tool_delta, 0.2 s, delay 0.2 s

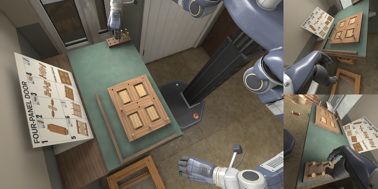R -84 734 708, 0 100 0, -9 0 -100, 21, tips 15 29 124, 24 65 125, 6 65 126, -10 41 65, -21 39 59. L 256 682 -22, 0 100 0, 94 0 -34, 45, tips 14 -17 125, 21 -78 126, 4 -77 126, -13 -78 122, -28 -80 109. Base. Camera 825, 7 92 39, 100 -8 0

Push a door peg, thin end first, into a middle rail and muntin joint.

R500501503500500500499i500500500m500500500r500500500l500500500 L500500500500500500499t500500500i500500500r500499500l500500500 B500500500
